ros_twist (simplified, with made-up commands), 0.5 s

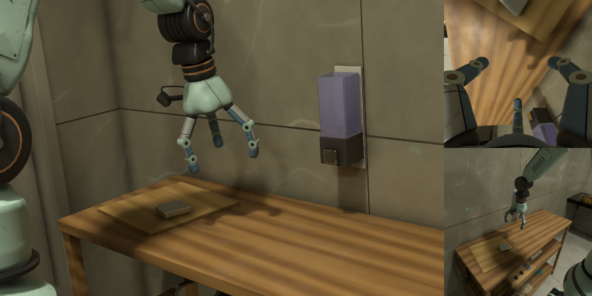R 434 27 145, 18 -3 -98, 97 -18 18, 109, tips 0 -62 146, 54 31 146, -55 31 147. Base. Camera -345 -784 448, 67 70 -25, 70 -71 -10

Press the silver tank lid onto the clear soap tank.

twist: {linear: {x: -0.057, y: 0.174, z: -0.119}, angular: {x: 0.03, y: 0.20, z: -0.22}}
gripper: {position: 0.110}
thumb: {thumb_x: 0.000, thumb_y: 0.000, thumb_z: 0.000}
index: {index_x: 0.000, index_y: 0.000, index_z: 0.000}
middle: {middle_x: 0.000, middle_y: 0.000, middle_z: 0.000}
cmd_vel: {linear: {x: 0.000, y: 0.000}, angular: {z: 0.000}}
